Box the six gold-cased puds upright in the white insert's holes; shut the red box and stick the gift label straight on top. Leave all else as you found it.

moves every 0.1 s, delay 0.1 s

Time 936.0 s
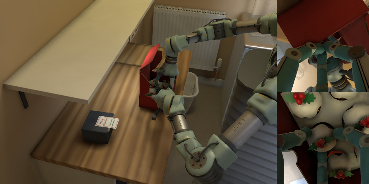C539 R536707512487596474466521592041t500471646i524514646m475513646e605647563 L529694486488554584401485496002t500509646i503496645m491493646e553661368

R501498498t500498500i502501500m499501500
R501493499t500497500i503501500m498501500
R501488499t500497500i503502500m497501500
R501481499i502501500m498501500
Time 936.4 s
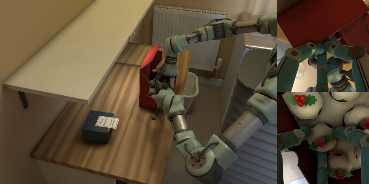C539 R536705512487596474466521592047t500468646i527515646m472514646e605646563 L529695486488554584401485496002t500509646i503496645m491493646e553661368

R501477499
R501477499i501501500
R501480500m500501500
R501487500
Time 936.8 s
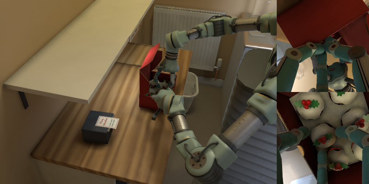C539 R536699511487596474466520592050t500467646i529516646m471515646e604642564 L529694486488554584401485496002t500509646i503496645m491493646e553661368

Rm499502500
hold
hold
R503489500502497502500t500504500i497499500m503498500 L501494499
R504479500504493505500t500510500i491495500m509495500 L500487496
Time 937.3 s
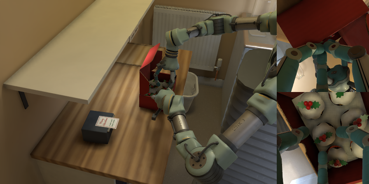C539 R536697511487596474466521592051t500467646i529516646m471517646e603641564 L529694486488554584401485496002t500509646i503496645m491493646e553661368

R506466500507488508500t500503499i496498499m504498499 L498478487501498500500
R508460501510485511500t500502500i499499500m501500500e501481510 L495471476501496499500t500497499i498501499m504502498
R510465505511483512500t500504500i497498500m503498500 L491469464502494497500t500496498i496501497m506502497
R511475510512482513500t500504501i497498501m503499501 L487470457502492496500
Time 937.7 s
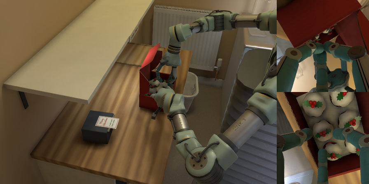C539 R537687511482596480453510588040t500472646i524514646m475514646e604635568 L527688481487553584401486493001t500509646i504496645m491493646e553655362

R512485514512481513500t500504500m503498500 L478473460502491495500t500499500i499500500m502501499
R511489515512481513500t500501500i499499500 L469477469502491496500i499500500
R511491517512481513500t500505498i494497498m506497498 L461482485502492496500
R511491517512481513500t500502499i498499499m502499499 L456486497502492497500t500498498i497501498m504502498
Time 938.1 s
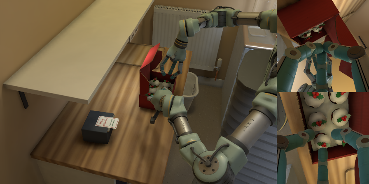C539 R540682516471595488436490576032t500477646i521512647m479512646e609634572 L520680468481552583402491483002t500509646i505495645m491492646e553645353

R511492517512481513500t500504499i494497498m505497499 L455489506502493497500t500497498i496502497m505502497
R511491516512481513500t500498501i502501501m499501501 L454490510502493497500
R512491516512481513500 L455491511502493497500t500499500i499500500m502501499
R512491516512481513500t500497501m498501501 L455491511501493497500
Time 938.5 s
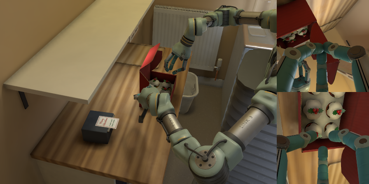C539 R543679521459591493424471558025t500479646i518510646m482511646e616635577 L504677470477551583403496475001t500508645i504496645m492493645e549645358

R512491516512481513500 L459492512501493497500
R512491516512481513500 L466492514501494497500t500498499i497501498m504501498
R511491516512481513500 L482494515t500497498i495502497m505502497
R512492516512481513500 L499496515
